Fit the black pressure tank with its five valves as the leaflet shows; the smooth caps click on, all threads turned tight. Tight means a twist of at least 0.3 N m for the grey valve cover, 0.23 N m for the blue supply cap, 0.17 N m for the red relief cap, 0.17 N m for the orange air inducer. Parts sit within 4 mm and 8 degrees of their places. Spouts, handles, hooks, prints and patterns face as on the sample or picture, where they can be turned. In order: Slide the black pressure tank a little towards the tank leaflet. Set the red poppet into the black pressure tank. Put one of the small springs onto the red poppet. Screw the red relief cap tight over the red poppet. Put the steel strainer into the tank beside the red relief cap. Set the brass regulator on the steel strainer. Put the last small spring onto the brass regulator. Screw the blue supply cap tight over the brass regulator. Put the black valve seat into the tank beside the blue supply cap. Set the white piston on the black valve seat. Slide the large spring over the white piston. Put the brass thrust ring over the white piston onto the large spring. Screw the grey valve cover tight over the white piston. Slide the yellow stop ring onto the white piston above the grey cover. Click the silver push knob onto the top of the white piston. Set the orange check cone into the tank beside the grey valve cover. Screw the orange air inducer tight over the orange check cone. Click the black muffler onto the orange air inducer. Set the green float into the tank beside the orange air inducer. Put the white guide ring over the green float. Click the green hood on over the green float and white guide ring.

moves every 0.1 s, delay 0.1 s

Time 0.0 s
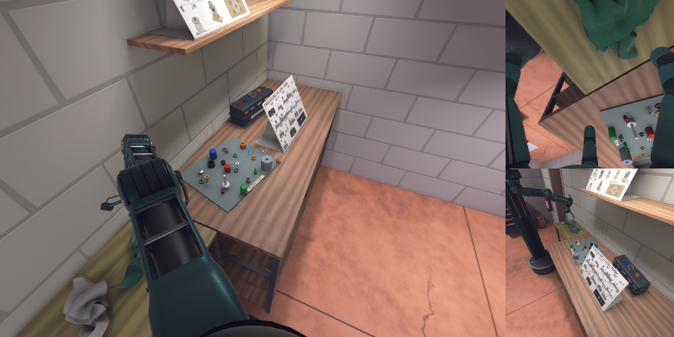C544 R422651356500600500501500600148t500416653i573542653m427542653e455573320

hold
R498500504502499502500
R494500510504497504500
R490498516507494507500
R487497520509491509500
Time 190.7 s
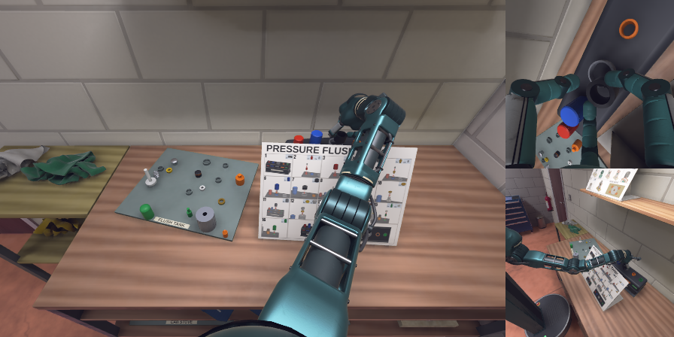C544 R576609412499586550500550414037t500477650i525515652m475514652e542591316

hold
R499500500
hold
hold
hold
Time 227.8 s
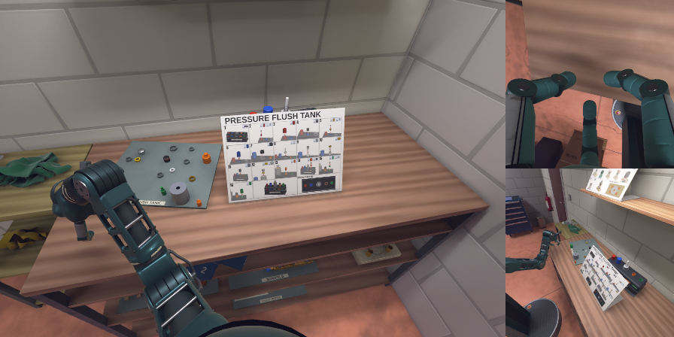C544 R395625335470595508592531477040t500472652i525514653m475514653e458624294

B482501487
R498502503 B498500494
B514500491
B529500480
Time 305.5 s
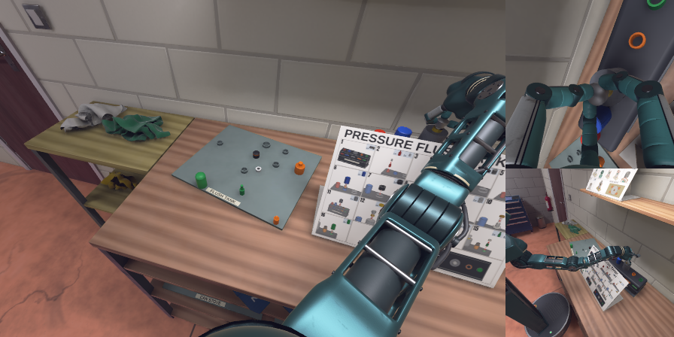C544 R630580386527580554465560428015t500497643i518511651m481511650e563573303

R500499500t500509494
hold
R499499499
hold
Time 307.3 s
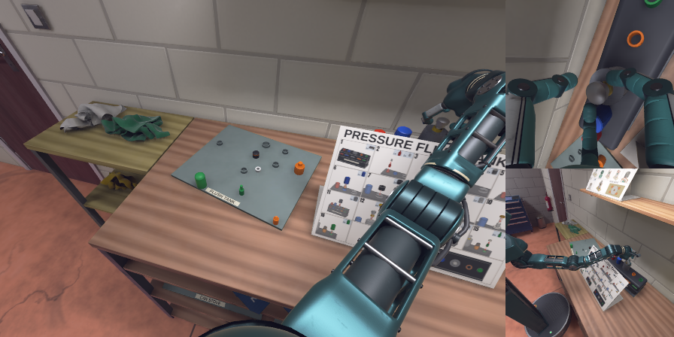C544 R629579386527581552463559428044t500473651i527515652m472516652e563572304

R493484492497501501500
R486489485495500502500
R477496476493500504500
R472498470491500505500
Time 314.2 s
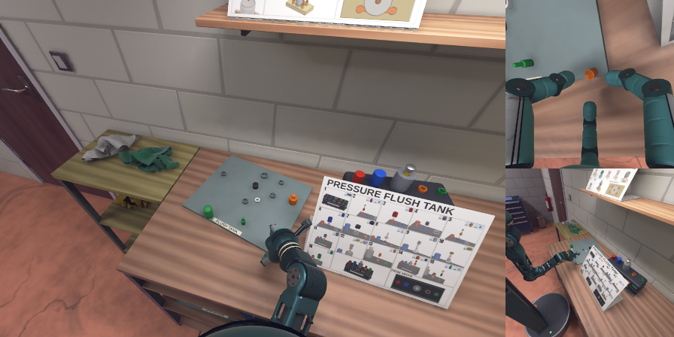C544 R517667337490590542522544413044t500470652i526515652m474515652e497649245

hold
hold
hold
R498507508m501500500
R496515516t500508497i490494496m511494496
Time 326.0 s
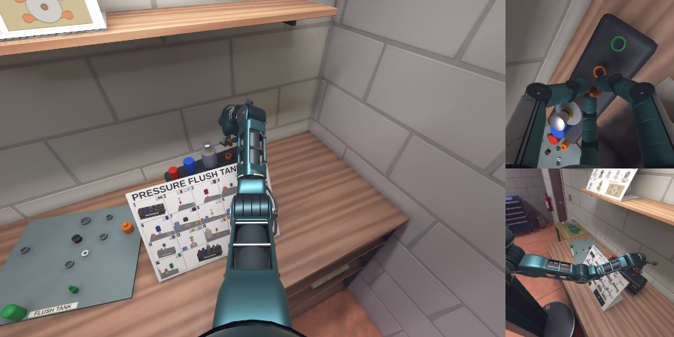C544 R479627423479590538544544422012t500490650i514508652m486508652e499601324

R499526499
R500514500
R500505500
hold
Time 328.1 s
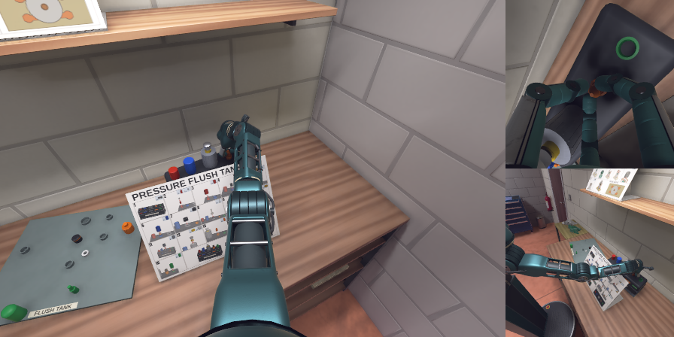C544 R476642427478590538545544422012t500490650i514508652m486508652e497600325

hold
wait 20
R500500500500501500500t500499500i494496497m506496497
Rt500492502i500500499m499500499
Rt500482502i510506500m490506500
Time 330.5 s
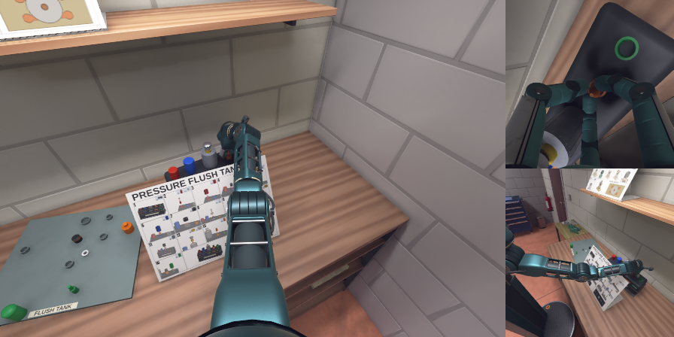C544 R476642427478590538544544422012t500489650i514508652m486508652e497600325

Rt500480502i514508500m486508500
R500501500500501500500i513508501m485508501
Rm492505500
Ri503502500m497502500
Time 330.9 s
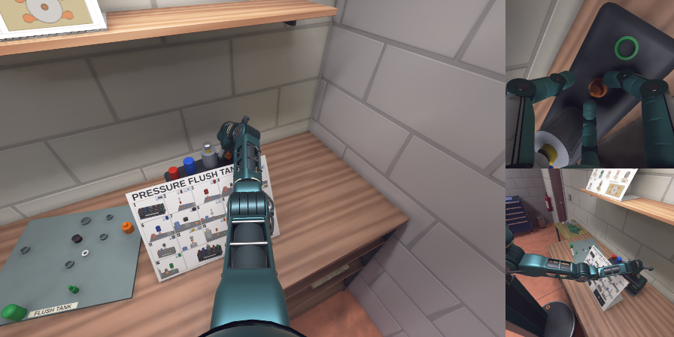C544 R476643427479590538543544421046t500468653i527516652m473516652e497600325

R500497499500501500500t500499500
R500487499
R502475499
R513464497499503499500
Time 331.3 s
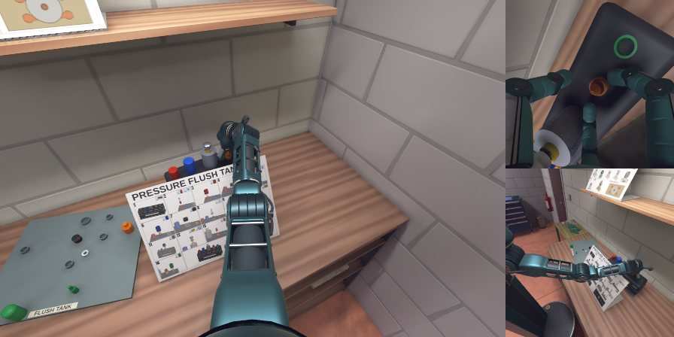C544 R476641426479590539543544421050t500467653i529517652m471517652e497601324

R525460493498506499500
R535461490498508499500
R541463489497510499500
R543464488497510499500
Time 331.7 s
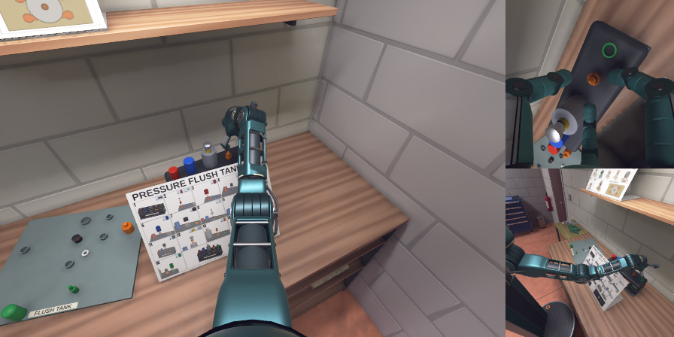C544 R485625424483591538537542417050t500467653i529517652m471517652e500601324

R543463488497510499500
R543465488497511499500
R543465489497511499500
R540468489497510499500
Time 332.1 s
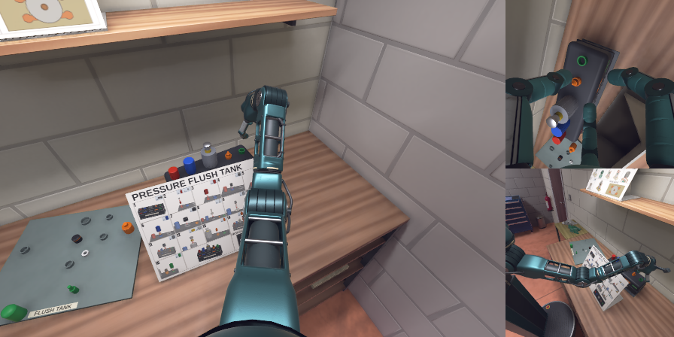C544 R503610418490592537524538411050t500467653i529517652m471517652e507598325

R536473490497509499500
R526487492498506500500
R516500496499504500500
R507506498
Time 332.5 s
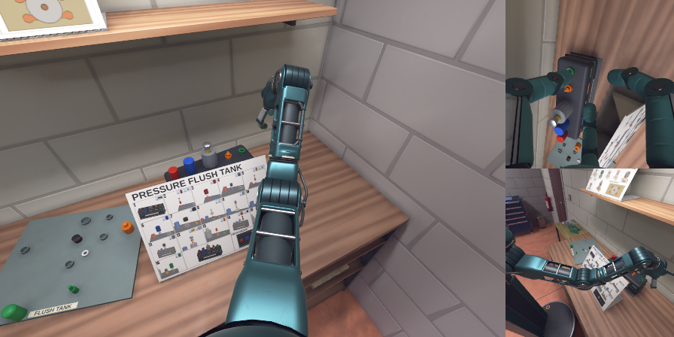C544 R518599414495594535513535407050t500467653i529517652m471517652e513592327

hold
hold
hold
hold
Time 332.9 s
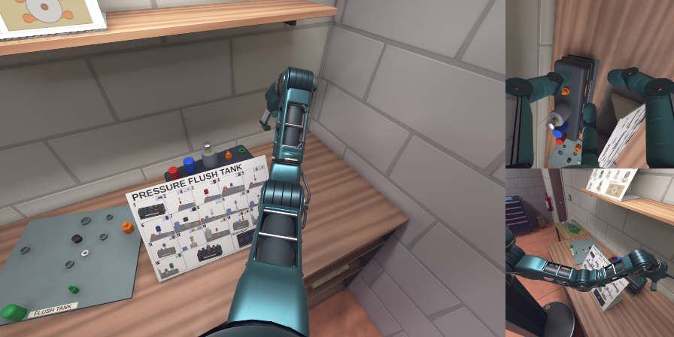C544 R520601414495594534512535407050t500467653i529517652m471517652e514593326

B493500504
B482500510
B468499519
B457499526
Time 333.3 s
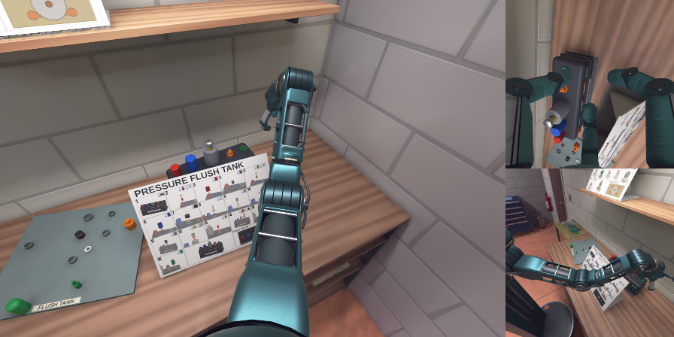C544 R520602413495594534512534407050t500467653i529517652m471517652e514593324

R498495494 B447498531
B440498534
R499499499 B435498537
B434498536
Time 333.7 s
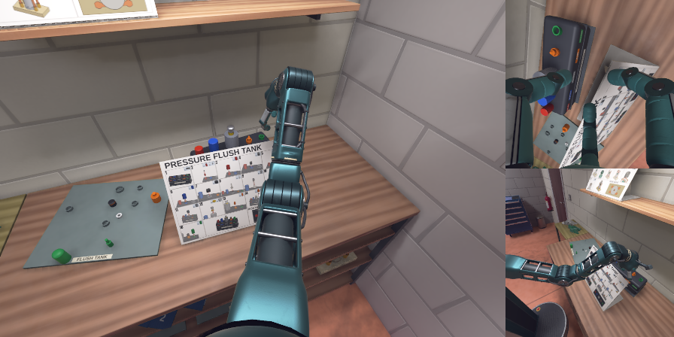C544 R520600414496594534512535407050t500467653i529517652m471517652e516593329

B436498536
B441498533
B449498529
B459499523
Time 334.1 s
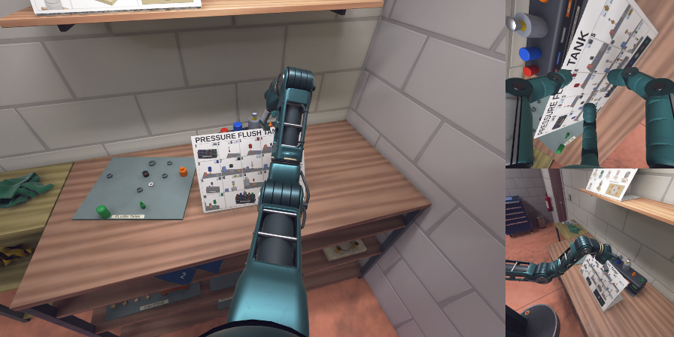C544 R520600414496594535512535407050t500467653i529517652m471517652e514593327

B470499515
R503503504499500500500 B483499508
B494500505
B500500510
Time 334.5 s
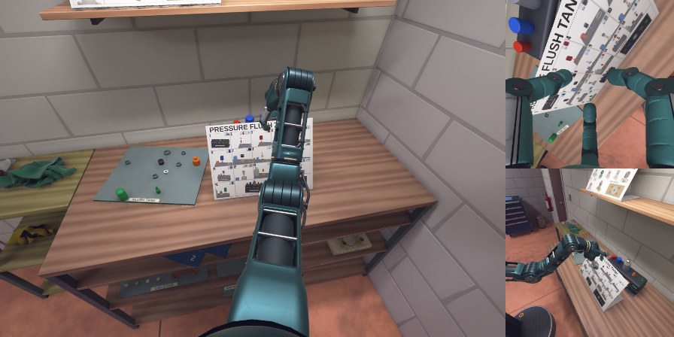C544 R520600414496594534512535407050t500467653i529517652m471517652e514593328

B501500523
R498500501 B500500538
R496498498 B500500550
B500500560
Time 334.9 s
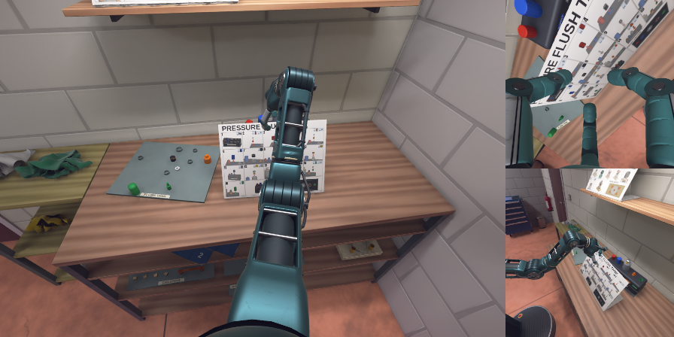C544 R520600414495594534512534407050t500467653i529517652m471517652e514593326

R498500499 B500500568
B500500574
R500501501 B500500578
R499500500 B500500579
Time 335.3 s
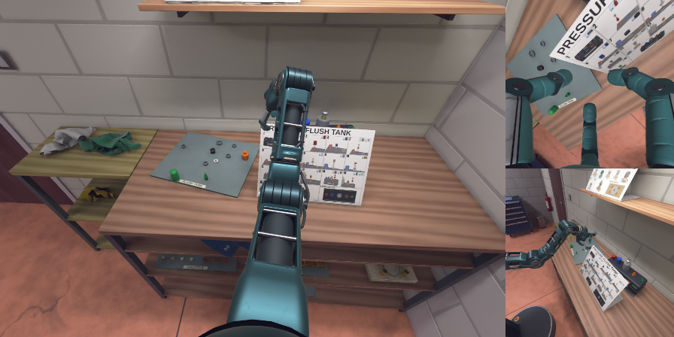C544 R519601414496594534512534407050t500467653i529517652m471517652e517593326

B500500577
B500500573
B500500567
B500500559
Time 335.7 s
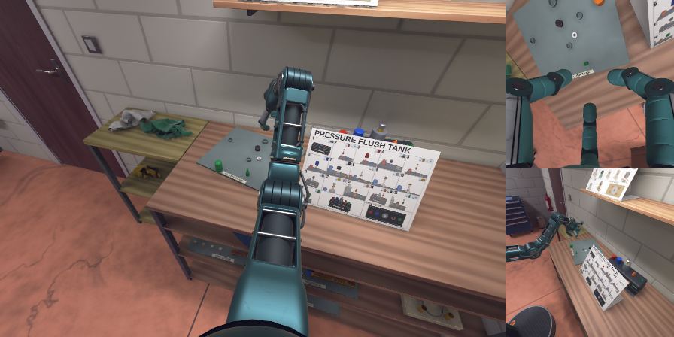C544 R519601414496594534512534407050t500467653i529517652m471517652e514593326

R502500500 B500500549
B500500537
R502499500 B500500524
B500500511
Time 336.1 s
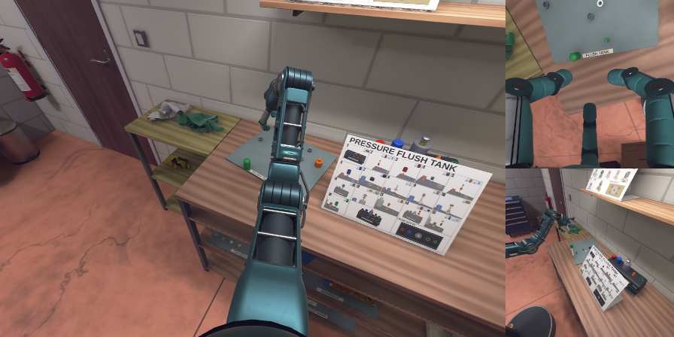C544 R519601414496594534512534407050t500467653i529517652m471517652e514593326

R503500499 B505500505
B516500507
B529500515
B541500522
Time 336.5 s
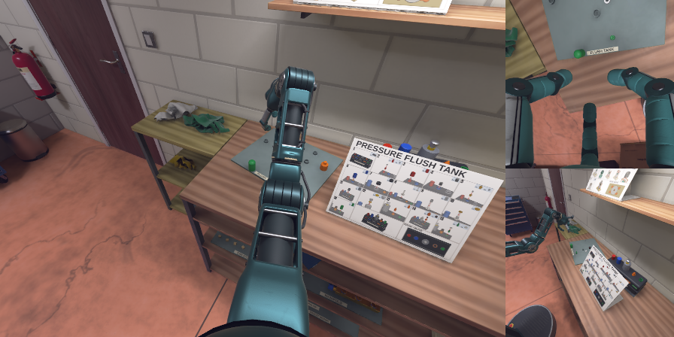C544 R520600414496594535512535407050t500467653i529517652m471517652e514593327

R497504507 B551501528
B559501532
B564502534
B566502535
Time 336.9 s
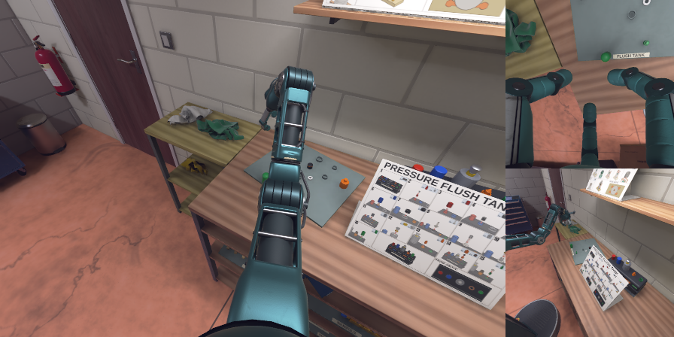C544 R520600414496594534512534407050t500467653i529517652m471517652e515593323

B566502536
B563502533
R499500500 B558502531
B551501526
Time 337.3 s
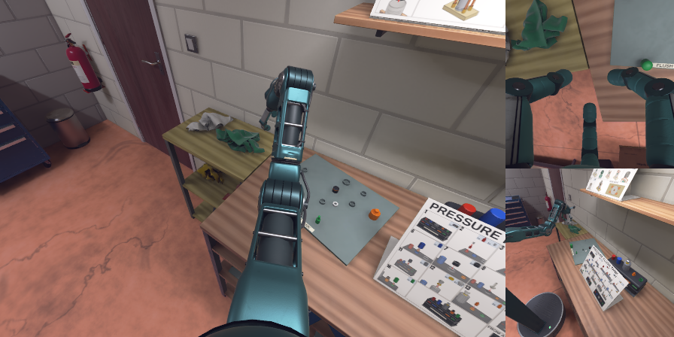C544 R520601413496594534512534407050t500467653i529517652m471517652e515593322

B541501521
B530501515
R502498496 B517500510
hold
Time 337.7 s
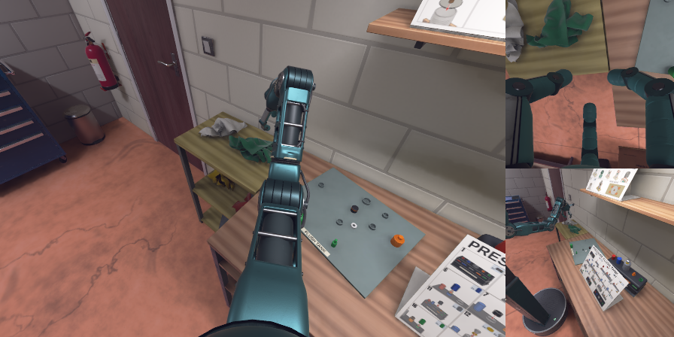C544 R520601413496594533512534407050t500467653i529517652m471517652e514592325

hold
R500497496
hold
hold
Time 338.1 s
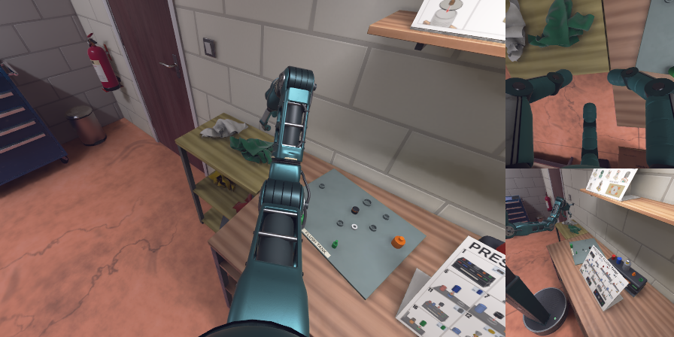C544 R520600414496594534512534407050t500467653i529517652m471517652e514593327

hold
hold
hold
R507496495500501500500
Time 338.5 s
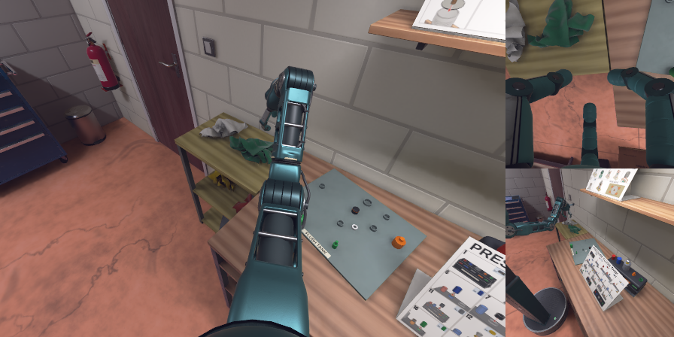C544 R520601413496594534512534407050t500467653i529517652m471517652e514593326

R516496492500503500500
R529504487500506500500
R539514482500509500500
R545521478500510500500
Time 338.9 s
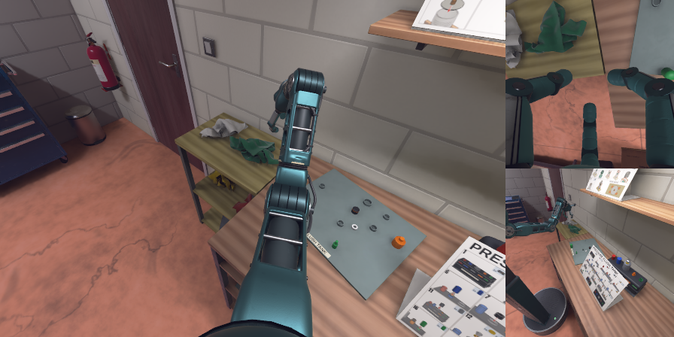C544 R529601409498594534506534406050t500467653i529517652m471517652e518594325

R546524476500510500500
R545526475500509500500
R544526475500509500500
R544526475499511500500
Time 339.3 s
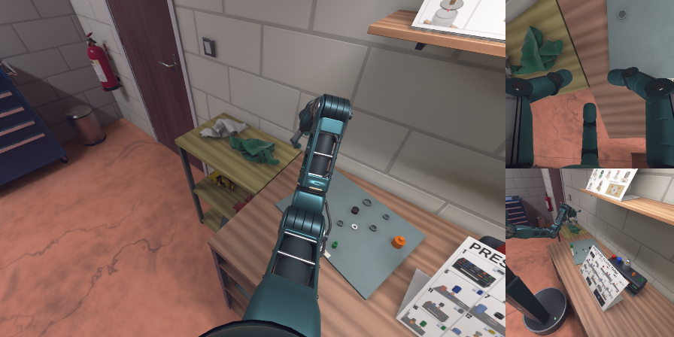C544 R547611399502594535493535406050t500467653i529517652m471517652e525605317

R544526475499512500500
R543526474500511499500
R543526473500510499500
R542526472500510500500
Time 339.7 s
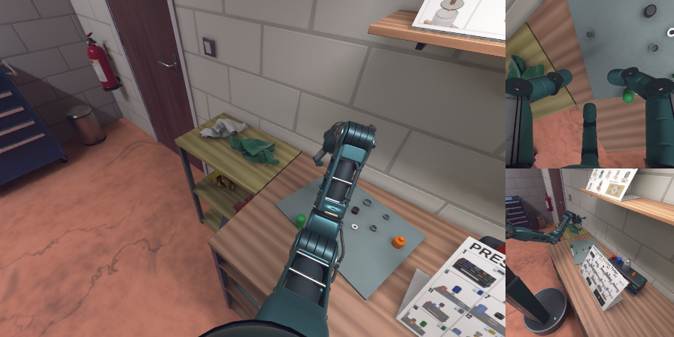C544 R568624387509594533476534409050t500467653i529517652m471517652e533616306

R542526472500510500500
R541526471500511500500
R540526471500511500500
R539526470500511500500
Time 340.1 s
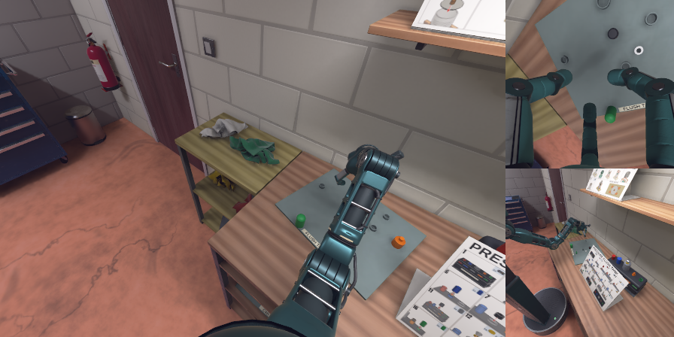C544 R583633376512594532464534413050t500467653i529517652m471517652e536621299

R539526469499511499500
R539525469499511499500
R538526468500512500500
R538526467500511500500
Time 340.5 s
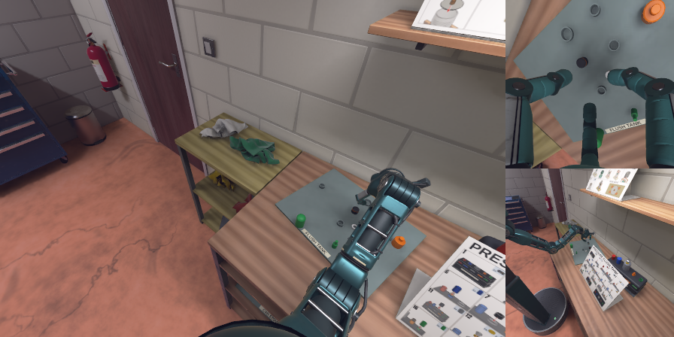C544 R600644362518594529451534420050t500467653i529517652m471517652e540625290

R537527467500510500500
R536527468500511499500
R533529470500511499500
R525527477500508500500
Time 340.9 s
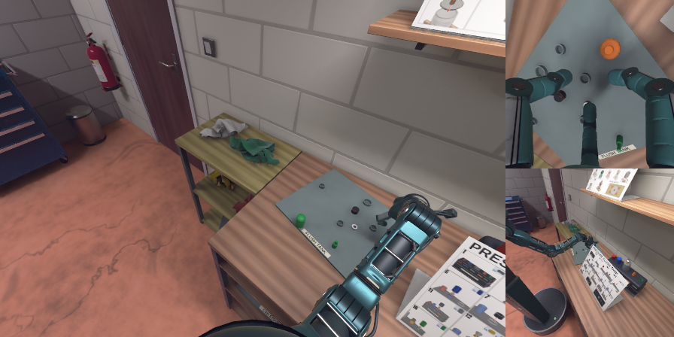C544 R617658347523594526437534430050t500467653i529517652m471517652e543629281

R515522486500505500500
R507513493
hold
hold
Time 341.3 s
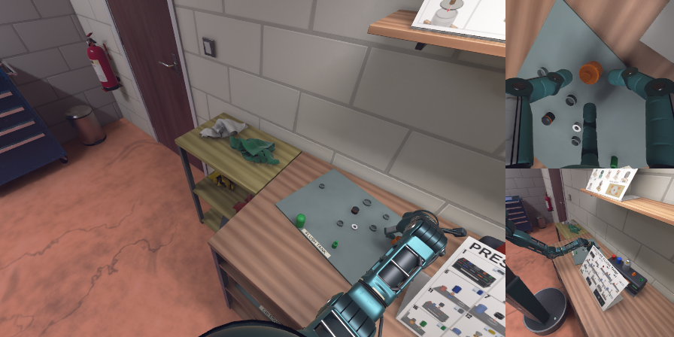C544 R622664343523594525434534433050t500467653i529517652m471517652e544629279

hold
hold
R502505504
R506511508499500499500
R510515512
